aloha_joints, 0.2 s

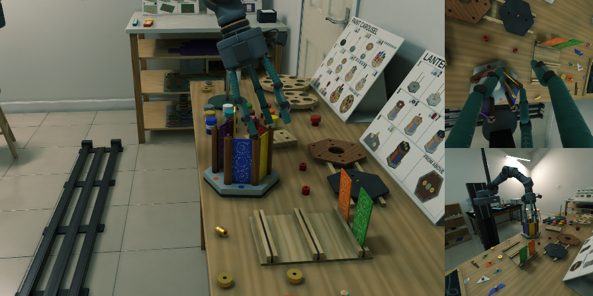R joints -33 23 62 65 -43 46 148, 759 91 991, 33 -27 -90, 71 -56 43, 72. Torso joints 892. Base. Camera 564 -799 1360, 9 90 -43, 99 -10 0
[-0.576, 0.397, 1.088, 1.135, -0.745, 0.808, 2.591, 0.56, 0.892, 0.000, 0.000, 0.000]

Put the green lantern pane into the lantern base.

[-0.576, 0.396, 1.086, 1.135, -0.745, 0.810, 2.589, 0.61, 0.892, 0.000, 0.000, 0.000]
